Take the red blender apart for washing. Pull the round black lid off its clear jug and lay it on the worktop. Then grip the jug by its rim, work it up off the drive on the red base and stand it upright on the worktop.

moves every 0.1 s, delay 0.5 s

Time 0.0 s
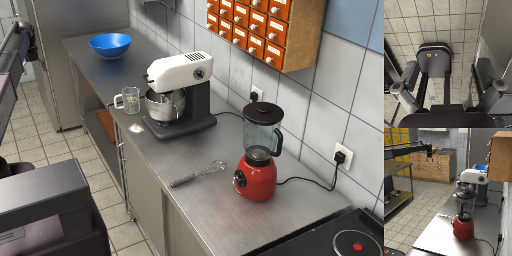C533 R325683650500600500588500547070e329634626

hold
R506500497501501501500
R515500492503503501500
R526499485504505502500
R534499480505507503500
R541499478507509503500
R544499477508509502500
R545498475507509502500
R545498475507510502500
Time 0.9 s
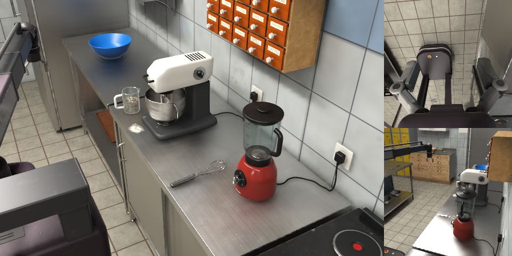C533 R329683648499600503590500544070e332634623

R546497475507510502500
R545497475507509501500
R546497475507509501500
R546497475507510501500
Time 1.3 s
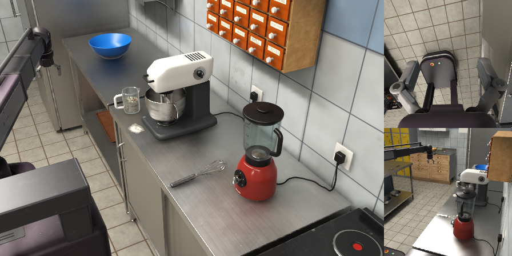C533 R347682638496599513595500532070e349634608

R546497475506510500500
R545497475506510500500
R545497476506509500500
R545497476506509499500
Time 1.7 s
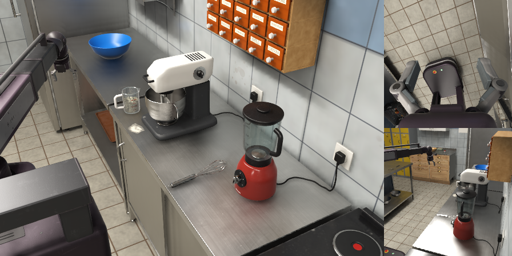C533 R368681627495597524598500518070e367634592

R545497475506510499500
R545496475505510499500
R546496475505509499500
R546496475505509499500
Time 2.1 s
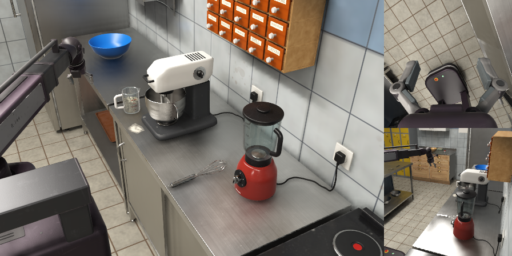C533 R388680616499594534600501503070e384634576

R545497475505510499500
R545497476504510499500
R545496476504510498500
R546496475504510498500
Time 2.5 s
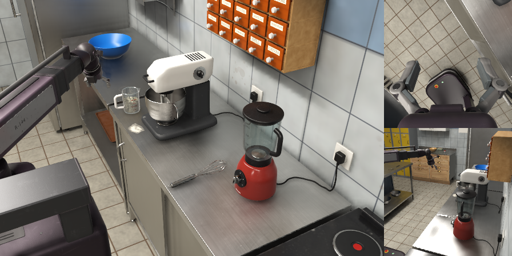C533 R409678605505591542599500488070e398634562

R546496475503509498500
R546496475503509498500
R546497475503510498500
R546497475503510498500
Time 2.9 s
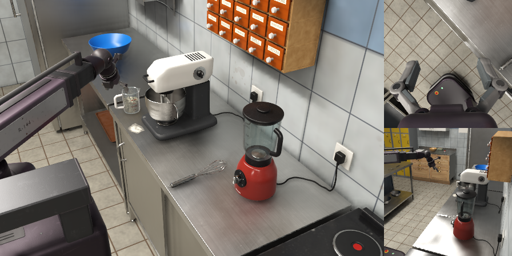C533 R429677594512587547596501474070e412634549

R545497475503510498500
R546497475502510498500
R546498475502510498500
R546498475502510499500
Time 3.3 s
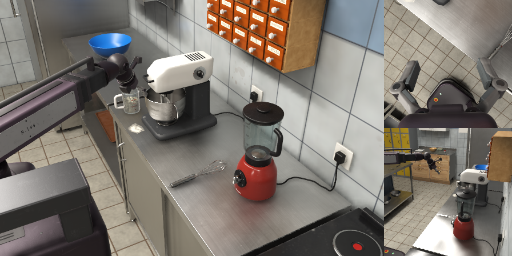C533 R450675583521584549592500460070e425634538

R546498476502509499500
R546497476501509498500
R546498475501510498500
R546498475501510499500
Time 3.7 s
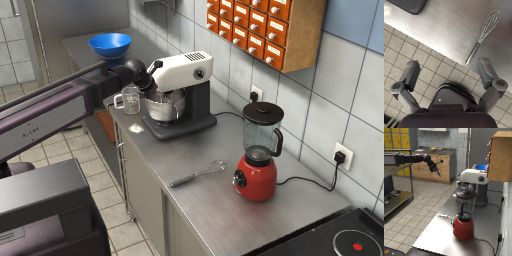C533 R471674571531582549585500447070e438634528

R546498475500510499500
R546498475500510498500
R546499475500510499500
R545500475500510499500
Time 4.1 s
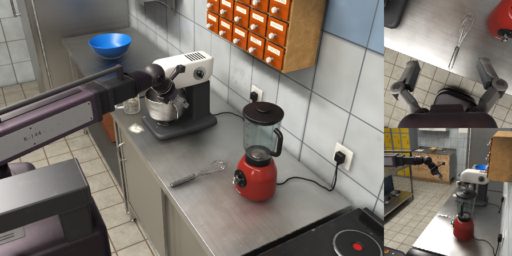C533 R491673560539580547576500436070e452634521

R542499477500509499500
R537499480500508499500
R530499484500506499500
R522500488500505500500
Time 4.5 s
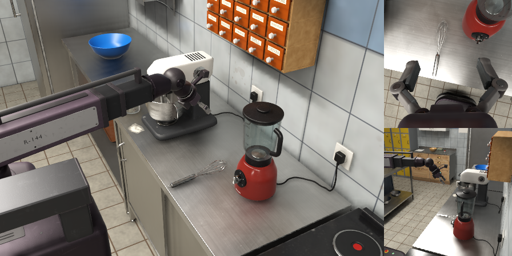C533 R512672549546578541566500425070e467634514

R512500493500503500500
R504500497
hold
hold
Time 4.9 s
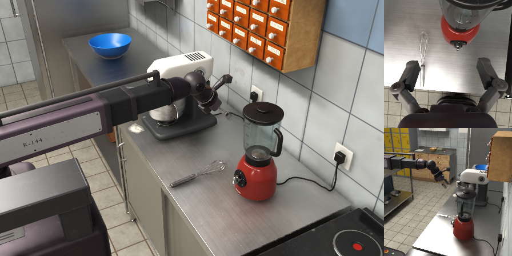C533 R530672539552578535556500417070e481634509

R500500501
hold
hold
R500500501
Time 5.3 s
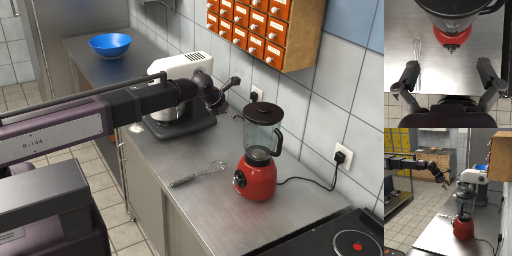C533 R534672536553578533553500415070e487634507

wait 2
R501500501
R509501504
R519501508500501501500
R529502513499501501500
R535502516499501501500
R539502519499501501500
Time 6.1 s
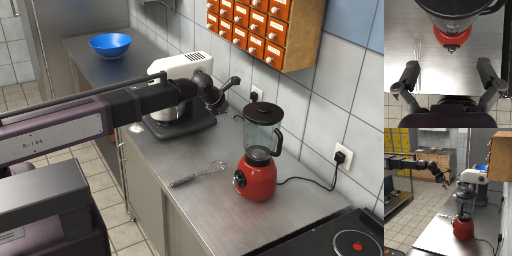C533 R534672536553578533553500415070e487634507

R540501520499500501500
R536500519
R528500516
R519499512
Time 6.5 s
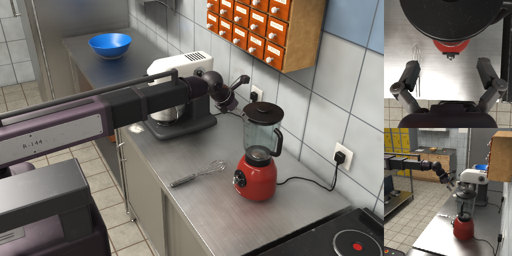C533 R544673541553579532552500415070e494634511

R512499508
R505499504
hold
R500499500500500500460
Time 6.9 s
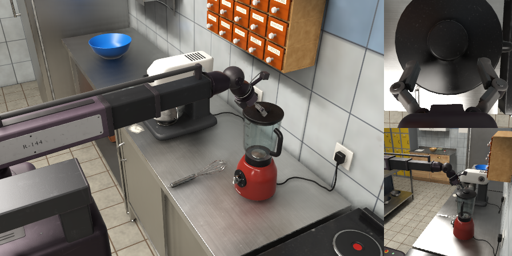C533 R561673549552580531552500414070e512634520

R500499500500500500460
R500500500500500500460
R500500500500500500460
R499500500500500500460
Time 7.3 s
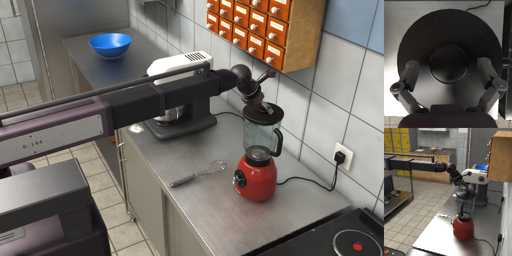C533 R565673552552580531552500414070e518634524

R500500501500500500490
R500500501500500501490
R500500501500500500490
hold
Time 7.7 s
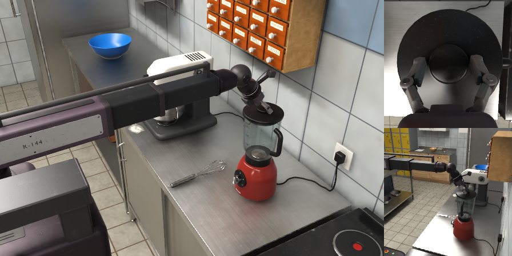C533 R565673552552580531552500414052e518634524

hold
R500500500
hold
hold
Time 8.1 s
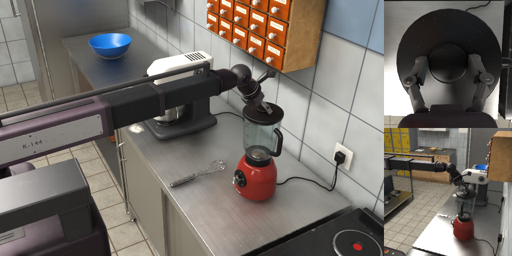C533 R565673552551580531552500414051e518634524

R500498500
R500492500e501492500
R500487500e501487500
R500487500e501487500
R500492500e500493500
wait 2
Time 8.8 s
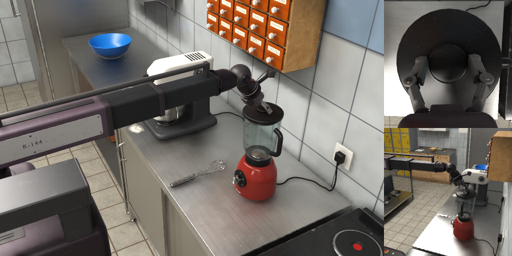C533 R565673552552580531552500414051e518634524

R492500498
R483500496
R474500493500499500500
R467500490
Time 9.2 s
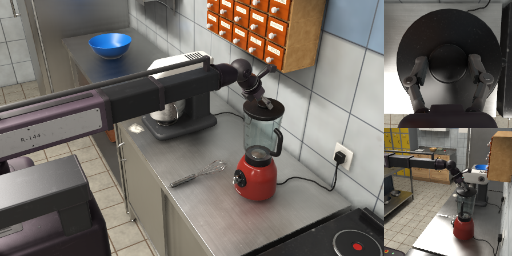C533 R565668552552580531552500414051e518629524

R460500488500498500500
R455500487500498500500
R453500486500498500500
R453500486500498500500
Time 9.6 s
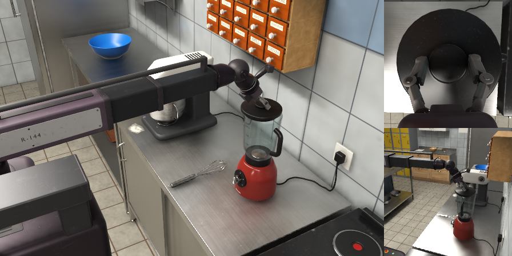C533 R562668551552580531552500414051e515629523

R454500486500498501500
R456500487500498501500
R461500489500498500500
R469500491
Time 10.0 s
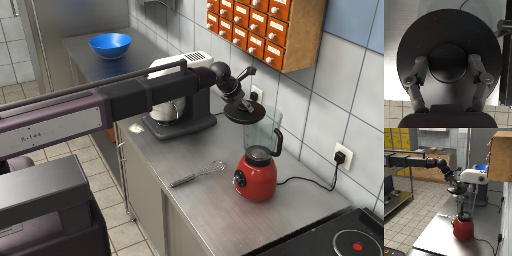C533 R545668546551580532554500416051e498629517

R477500493
R485500495500499500500
R493500498
R498500500
